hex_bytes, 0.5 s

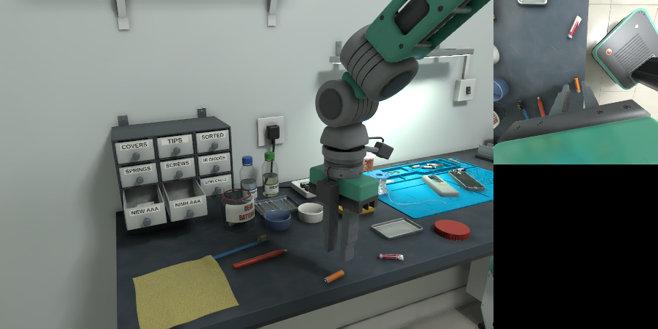R 149 347 547, -1 100 0, 56 1 -83, 27. Camera 407, -1 32 95, 100 4 0

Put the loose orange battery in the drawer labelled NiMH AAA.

7C280F8A67F87FC80DC09
